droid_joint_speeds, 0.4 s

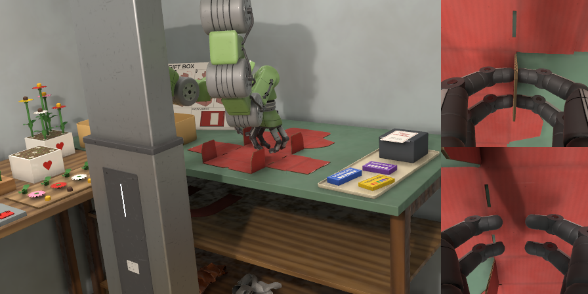R joints -24 -8 44 66 135 127 71, 457 -32 29, 0 0 -100, 5 100 0, 24, tips 18 -20 131, 18 20 131, -18 20 131, -18 -20 131. L joints -6 17 24 59 136 125 50, 571 144 36, 0 0 -100, 5 100 0, 0, tips 18 7 130, 18 -7 130, -18 -7 130, -18 7 130. Torso joints 719. Base. Camera -1070 -1141 629, 72 63 -29, 63 -77 -9

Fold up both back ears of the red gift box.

[0.06, 0.04, -0.14, -0.02, 0.11, -0.18, 0.05, 0.80, 0.000, 0.000, 0.000, 0.000, 0.000, 0.000, 0.000, 0.000, 0.000, 0.000, 0.000, 0.000, -0.05, 0.05, -0.02, -0.03, 0.01, -0.02, 0.06, 1.00, 0.000, 0.017, 0.011, 0.000, -0.034, 0.022, 0.000, -0.034, 0.022, 0.000, 0.036, 0.022, 0.000, 0.000, 0.000, 0.000]
